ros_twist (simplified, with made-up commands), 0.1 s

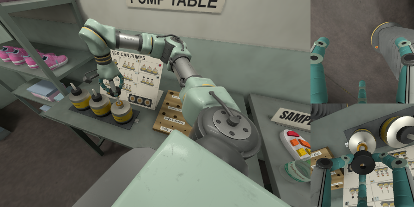R 490 -255 198, 0 0 -100, 89 -46 0, 43, tips 0 -28 146, 26 16 146, -26 16 146. L 301 383 189, 0 0 -100, 33 -95 0, 142, tips 0 82 147, 71 -41 147, -71 -41 147. Base. Head -50 48. Camera 75 -60 566, 43 -52 -74, -77 -64 0

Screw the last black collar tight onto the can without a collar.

right_twist: {linear: {x: -0.013, y: 0.004, z: -0.031}, angular: {x: 0.00, y: 0.00, z: 0.00}}
right_gripper: {position: 0.028}
right_thumb: {thumb_x: 0.000, thumb_y: 0.020, thumb_z: -0.010}
right_index: {index_x: -0.010, index_y: -0.010, index_z: -0.020}
right_middle: {middle_x: 0.010, middle_y: 0.000, middle_z: -0.020}
left_twist: {linear: {x: 0.003, y: 0.003, z: -0.002}, angular: {x: 0.00, y: 0.00, z: 0.00}}
left_gripper: {position: 0.142}
left_thumb: {thumb_x: 0.000, thumb_y: 0.000, thumb_z: 0.000}
left_index: {index_x: 0.000, index_y: 0.000, index_z: 0.000}
left_middle: {middle_x: 0.000, middle_y: 0.000, middle_z: 0.000}
cmd_vel: {linear: {x: 0.000, y: 0.000}, angular: {z: 0.00}}
head: {pan: 0.00, tilt: 0.00}
